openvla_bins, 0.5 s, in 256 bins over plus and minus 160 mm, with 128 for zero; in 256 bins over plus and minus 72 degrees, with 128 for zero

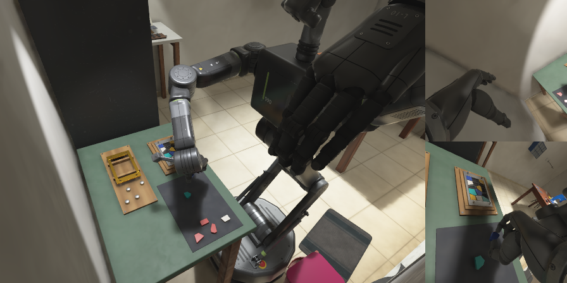R -79 129 936, -5 74 67, 16 -66 74, 10, tips 18 29 107, 18 64 109, 6 44 64, -10 41 58, -22 41 52. L 122 -9 296, -6 76 65, 85 -30 43, 96, tips 15 12 123, 21 -106 124, 4 -106 125, -13 -107 122, -28 -104 102. Base. Camera 756, 6 -76 -65

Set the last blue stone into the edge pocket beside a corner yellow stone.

106 95 164 132 75 83 0 128 128 128 127 127 127 128 128 128 127 129 127 128 128 128 128 128 128 128 128 128 255 128 128 128 128 128 128 128 128 128 128 128 128 128 128 128 128 128 128
